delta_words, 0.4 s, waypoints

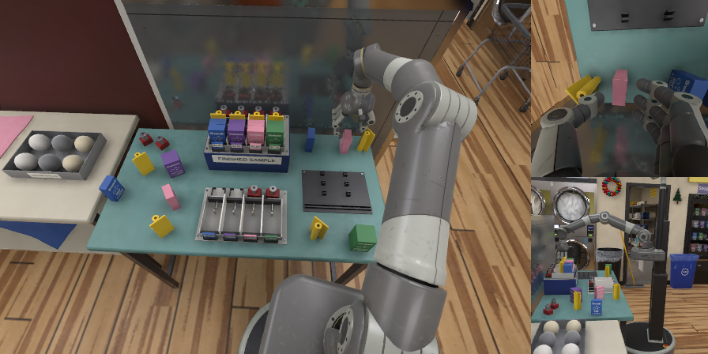R 330 723 716, 7 100 0, -99 7 12, 50, tips 0 -38 176, 30 36 178, 0 35 178, -30 36 178. Base. Head 15 56. Camera 1705, 0 83 56, 100 0 0

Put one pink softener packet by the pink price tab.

R right 3 down 24 tipaway 1 tipleft 7 close 27t500513500i500489500m500486500r500487500 B500500500
